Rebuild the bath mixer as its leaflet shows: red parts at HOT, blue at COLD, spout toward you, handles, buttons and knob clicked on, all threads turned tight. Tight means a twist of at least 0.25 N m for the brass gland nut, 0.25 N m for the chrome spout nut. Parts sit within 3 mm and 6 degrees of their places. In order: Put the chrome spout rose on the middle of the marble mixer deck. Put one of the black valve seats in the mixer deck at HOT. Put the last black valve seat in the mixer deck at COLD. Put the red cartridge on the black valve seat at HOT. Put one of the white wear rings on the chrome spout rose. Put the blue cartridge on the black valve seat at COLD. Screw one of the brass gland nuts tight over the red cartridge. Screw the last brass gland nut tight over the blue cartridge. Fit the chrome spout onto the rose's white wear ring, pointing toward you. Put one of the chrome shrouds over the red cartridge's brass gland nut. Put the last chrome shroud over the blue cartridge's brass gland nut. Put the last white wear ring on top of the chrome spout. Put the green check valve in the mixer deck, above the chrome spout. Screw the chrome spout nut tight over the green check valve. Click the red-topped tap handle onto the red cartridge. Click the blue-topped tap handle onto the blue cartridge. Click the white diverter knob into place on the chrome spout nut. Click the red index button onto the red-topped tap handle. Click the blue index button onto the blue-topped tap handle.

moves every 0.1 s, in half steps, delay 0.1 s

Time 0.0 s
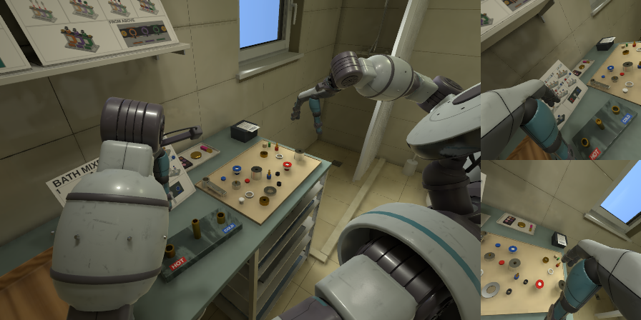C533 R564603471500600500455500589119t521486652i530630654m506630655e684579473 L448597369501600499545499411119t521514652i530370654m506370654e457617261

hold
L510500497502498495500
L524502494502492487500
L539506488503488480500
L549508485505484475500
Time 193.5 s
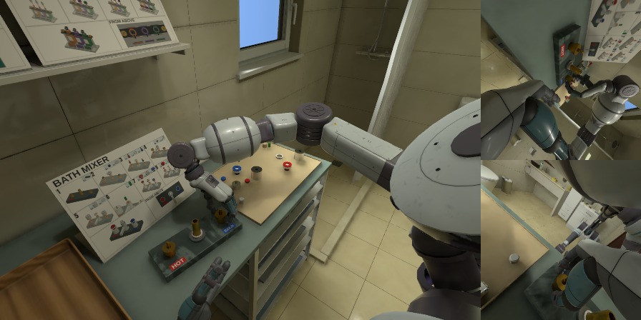C533 R481656405500600500588500452036t521529653i534585654m509587655e559588439 L485631335551447568502422437119t521514652i530370654m506370654e522705212

R498500501500506500500t500503500i500495500
R500502500500506500500t500503500i500495500
R500500500500510500500t500503500i500501500
R500500500500522500500t500503499i499497499m500498499
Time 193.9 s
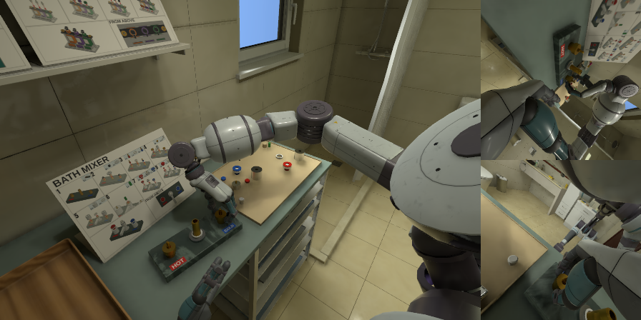C533 R481656405500600500586500448033t521532653i534581655m509589654e560588439 L485631335551447568502422437119t521514652i530370654m506370654e522705212

R501500502500540500500t501514497i499492498m499493499e525500516
R503500501501570502500t502524493i498486496m499488497
R504500498501598502500t503526492i498485496m499487496
R504500498498614501500t502526492i498485495m500486495
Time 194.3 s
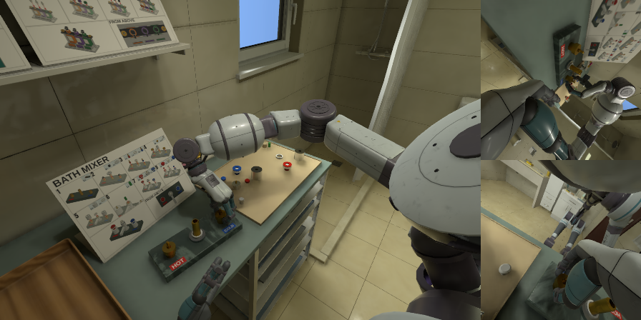C533 R481657405500600501561501421027t522535652i534580654m509587654e569589445 L485631335551447568502422437119t521514652i530370654m506370654e522705212

R501500497496618502500e610506552
R499500498499620503500e616488547
R499500498499618503500i497486496e616470538
R497500499497606504500
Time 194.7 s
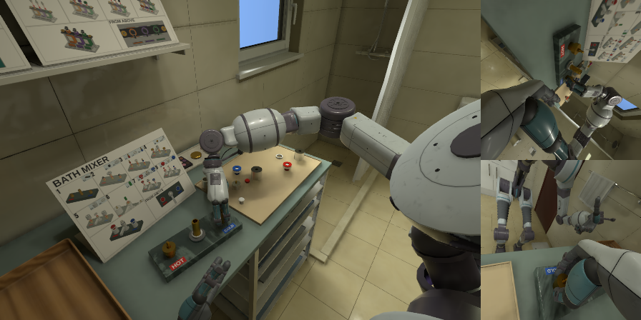C533 R482657404502600501483502401027t522536652i535579654m510587654e590587453 L485631335551447568503422437119t521514652i530370654m506370654e522705211

R496500502498596505500e583448515 Le501498497
R496500502500586504500
R495500503500572504500
R496500505499562503500e522424486
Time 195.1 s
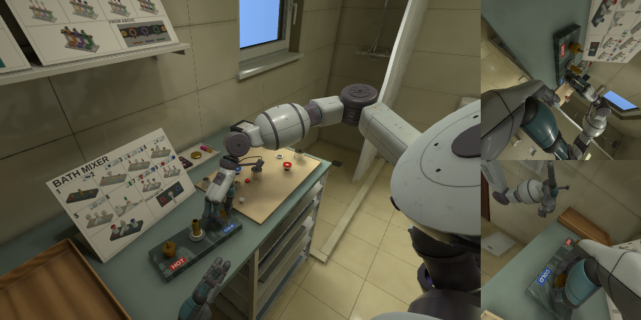C533 R482657403501600500427501432027t522536653i535579655m510587654e603575455 L485631335551447568502422437119t521514652i530370654m506370654e522705211

R496502505501558502500
R496502505503556501500
R497500506503552501500e497434477
R497502506503550501500e496472488
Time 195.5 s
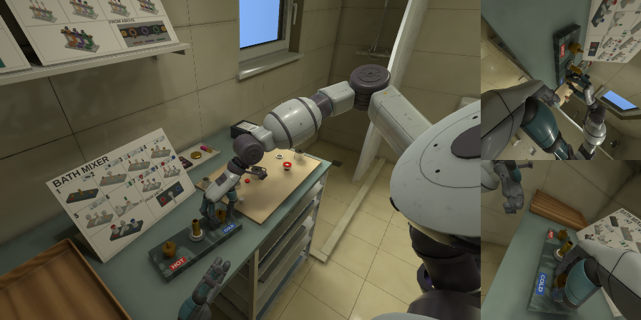C533 R481656402501600499406501466027t523535653i535579655m509587654e603559450 L485631335551447567502422437119t521514652i530370654m506370654e522705211

R497502506503550501500e502506504
R497502506503550501500e501528511
R497502506503556501500e498550517
R497502506503568501500e489576522
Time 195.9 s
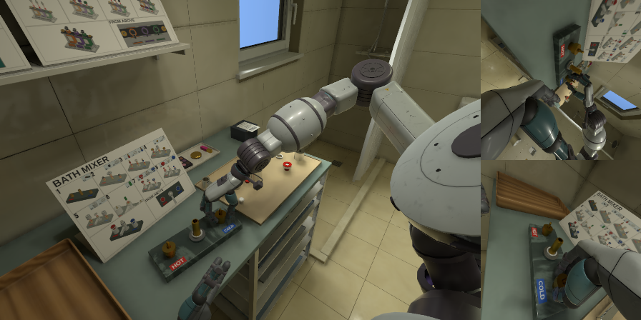C533 R481656402501600499400501505027t523536653i535579655m509587654e603563451 L485631335551447568502422437119t521514652i530370654m506370654e522705211

R496502509503582501500e471584518
R498500508503576501500e456554503
R498500508504560500500
R499500507504538500500
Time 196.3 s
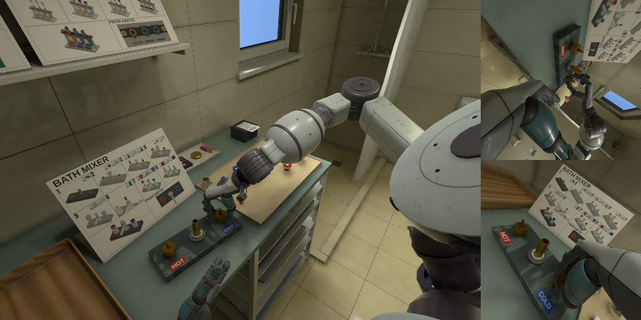C533 R480656402500600498413501549027t523535653i535579655m510586654e596574453 L485631335551447568502422437119t521514652i530370654m506370654e522705211

hold
hold
R500500509502506499500
R500500509502530499500
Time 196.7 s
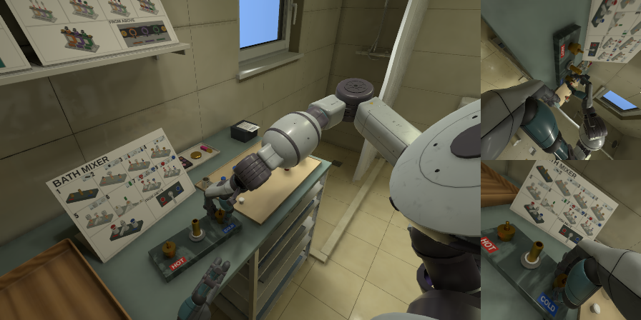C533 R480657402500600499419500558027t522535653i535578655m510586654e594574452 L485631335551447568502422437119t521514652i530370654m506370654e522705211

R500500509502550499500e452494483
R500500509504540498500e460492485
R502500508504518498500e479494491
Re494498497
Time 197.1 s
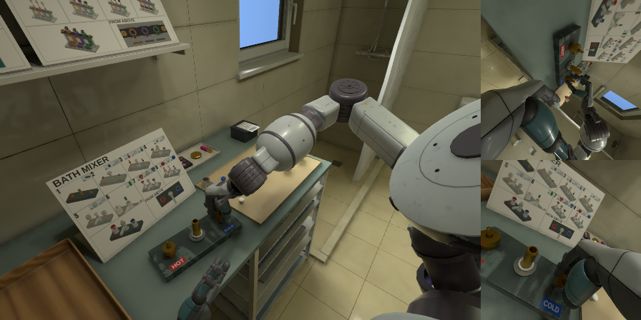C533 R479657402500600499435500576027t521535653i535578654m510586654e587574450 L485631335551447568502422437119t521514652i530370654m506370654e522705211

hold
R503500510502506499500
R503500510502528499500
R503500510502550499500e453494480
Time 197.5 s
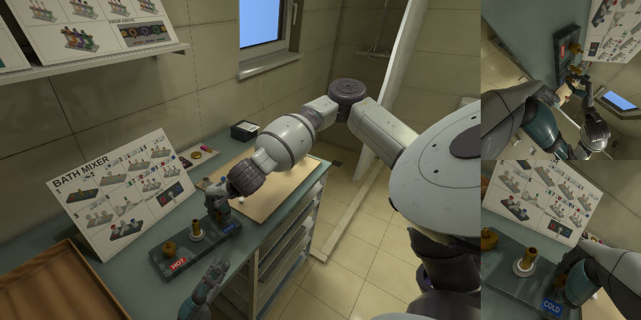C533 R479657402500600499437500578027t521535653i535578654m510586654e585574449 L485631335551447568502422437119t521514652i530370654m506370654e522705211

R502500508502542499500
hold
hold
Rt506527491
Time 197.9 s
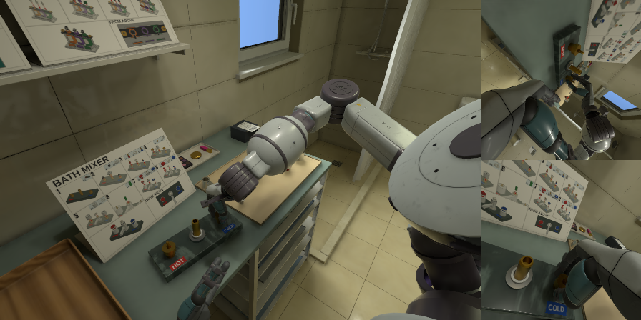C533 R479657402499600499456500590027t519535653i535577654m510587654e580573447 L485631335551447568502422437119t521514652i530370654m506370654e522705211

Rt504520494i498491497m499490497
Rt501507498i499497499m500497499
R506498508t499500500i500501500m500501500
Rt500499500
R504494507i500501500m500501500
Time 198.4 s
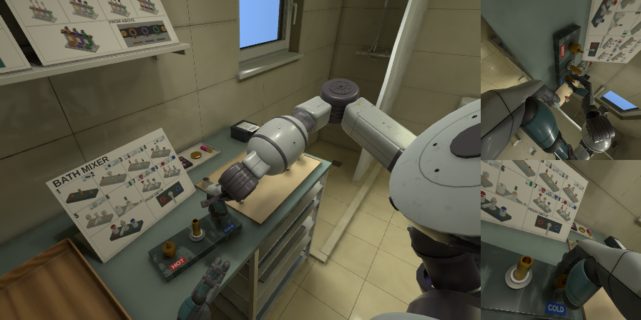C533 R479656402499600499456500590030t519532653i535579655m510587654e580573447 L485631335551447568502422437119t521514652i530370654m506370654e522705211

R503484505m500501500
R503468505t499499500i499502500m500503500
R500440504502502499500t500495499i499508499m500507500e508466494
R498418508500506500500t501491499i499515499m499509500e510454490
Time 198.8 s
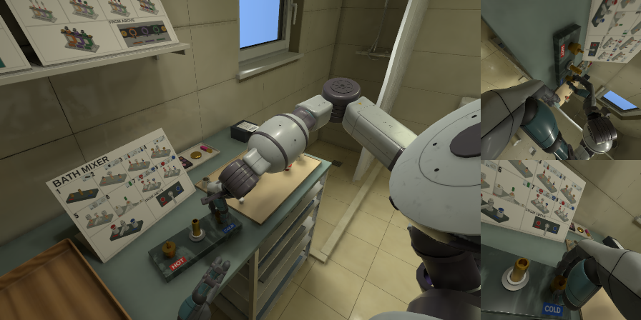C533 R480652403500600500456500590034t519531653i535581655m510589654e581570447 L485631335551447568502422437119t521514652i530370654m506370654e522705211

R489416522500524500500t502493500i499511500e502454487
R484436543499544503500m499503501e487470484
R471472568499560503500m500499501e469494485
R464508590500568504500m500498500e458516486
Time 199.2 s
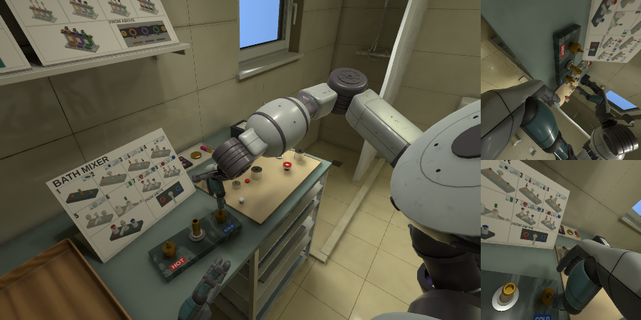C533 R478637409498600499476500597052t521523653i534593654m509597654e579564444 L485631335551447568502422437119t521514652i530370654m506370654e522705211

R460534599500570504500m500497500e452530487
R462546598502572504500m500497500e446536484
R462546593505570504500e438524474
R463548588505568504500e437514468
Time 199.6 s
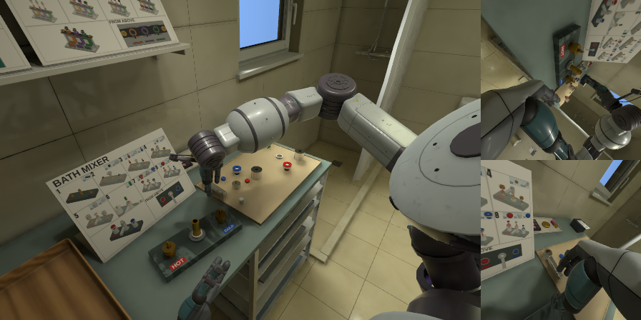C533 R470643429495600500526501597050t521523653i534593655m509594655e569570441 L485631335551447568502422437119t521514652i530370654m506370654e522705211

R468536576505558504500e446516472
R476530561504546503500e456522478
R484524543504530503500e470522487
R489514526504520503500
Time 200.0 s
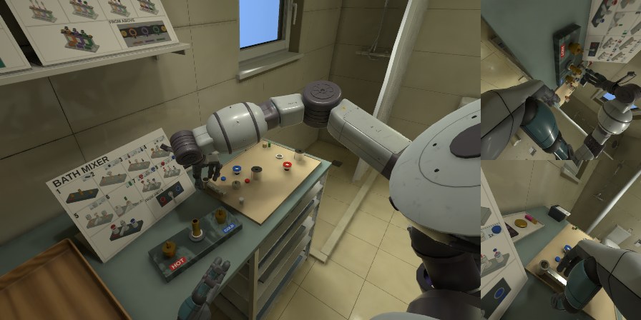C533 R464650444494600504560501580050t521523653i534593655m509593655e560573436 L485631335551447568502422437119t521514652i530370654m506370654e522705211

hold
R499502503
hold
hold
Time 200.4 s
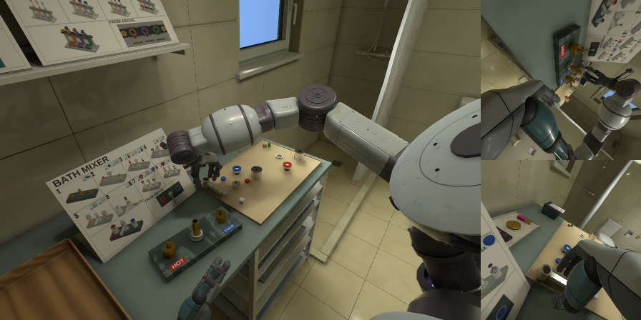C533 R463652446493600506565500576050t521523653i534593655m509593655e559574436 L485631335551447568502422437119t521514652i530370654m506370654e522705211

hold
R500494500t500501500i500498500m500498500
R502490504t500504500i500495500m500495500e499478494
R507500512m500495500e498472492
R513516520500502500500t500504500i500495500m500495500e507486501
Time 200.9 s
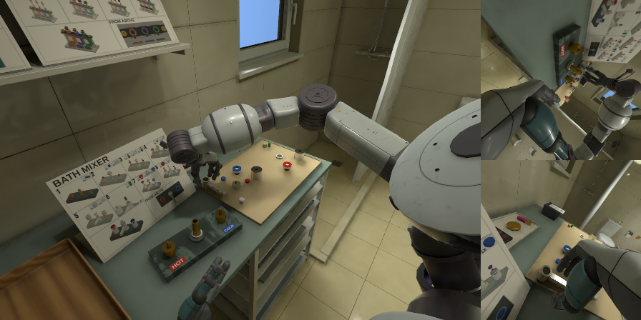C533 R463650447493600506564500576045t521525653i534590655m509590655e559571435 L485631335551447568502422437119t521514652i530370654m506370654e522705211

R521536530t500503500i500496500m500496500e514510513
R522546536500504500500t500503500
R518550529t500503500
R509542513t500502500i500499500m500498499
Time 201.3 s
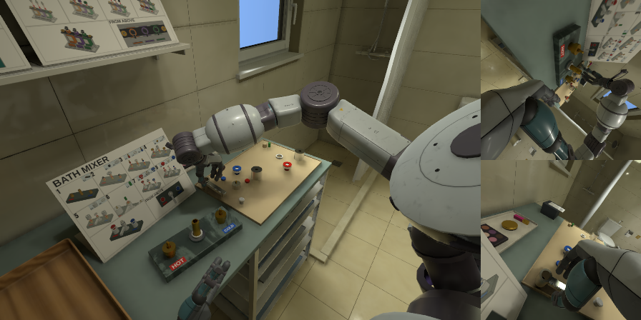C533 R468658453493600506566500575037t521528653i534585655m509586655e562575438 L485631335551447568502422437119t521514652i530370654m506370654e522705211

R504530503t501506499i500496499m500496499
R500520500t500501500i500500501m500501500
R500510500t500502500i500499500m500499500
Rt499499501i500502501m500502501
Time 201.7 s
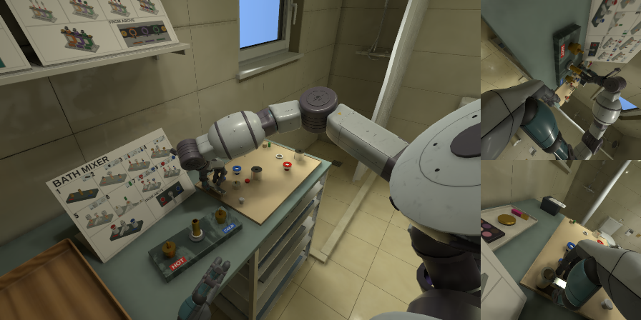C533 R468664454493600506566500575032t522532653i534584655m509584654e561577438 L485631335551447568502422437119t521514652i530370654m506370654e522705211

Rm500501500
Rt500499500i500501500
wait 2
Rt500502500i500497500m500499500
Rt500505500i500494500m500495500
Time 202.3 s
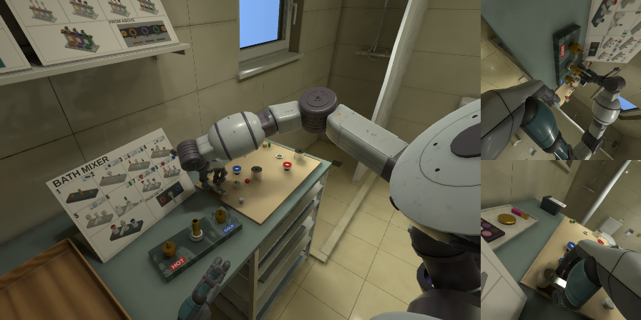C533 R468664454493600506566500575033t521531653i534584655m509585654e562577438 L485631335551447568502422437119t521514652i530370654m506370654e522705211

hold
Rt500504500i500494500m500495500
Rt500503500i500494500m500495500
Rt500499500i500494500m500495500
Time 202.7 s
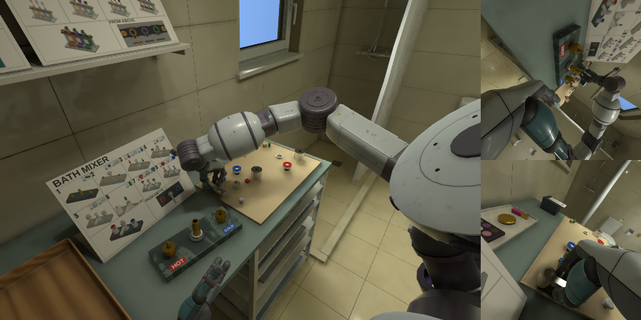C533 R468664453493600506566500575022t522536653i534577655m509579654e562577438 L485631335551447568502422437119t521514652i530370654m506370654e522705211

Ri500494500m500495500
Ri500499499m500495500
Rm500495500
Rt500502500i500498499m500500499
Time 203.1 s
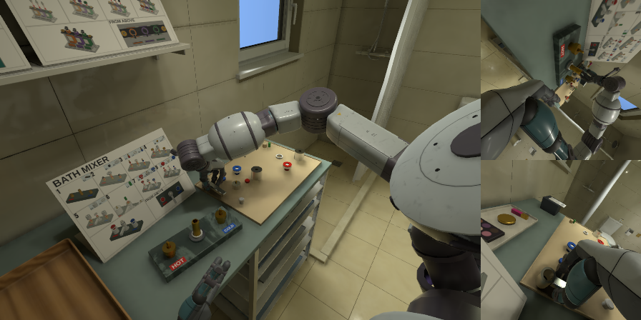C533 R468664454493600506566500575020t521533653i534574654m509574655e562577439 L485631335551447568502422437119t521514652i530370654m506370654e522705211

Rt501510498i499493499m500497498
Rt502519495i498489497m499493496
Rt502525493i498487496m499489496
Rt502523493
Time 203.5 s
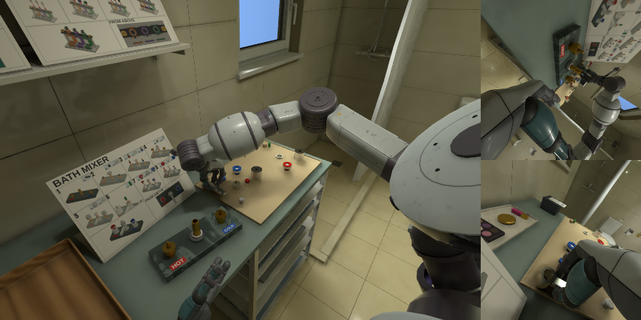C533 R468664454493600506566500575017t521536653i534572655m509574654e562577438 L485631335551447568502422437119t521514652i530370654m506370654e522705211

Rt502523493i498487496
hold
hold
R500492500
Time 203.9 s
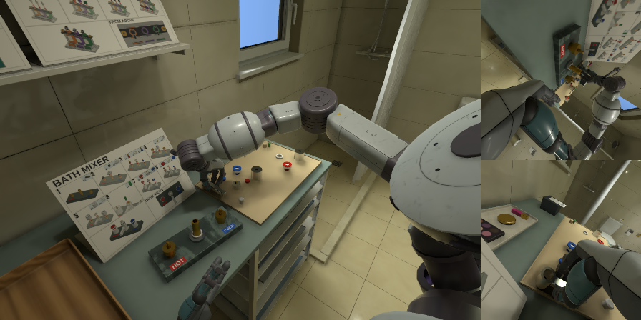C533 R468664454493600506566500575016t521536653i534572655m509573654e562577438 L485631335551447568502422437119t521514652i530370654m506370654e522705211

R500478500
R499456498e504472495
R501436493e503464494
R500420470499500498500e503456489
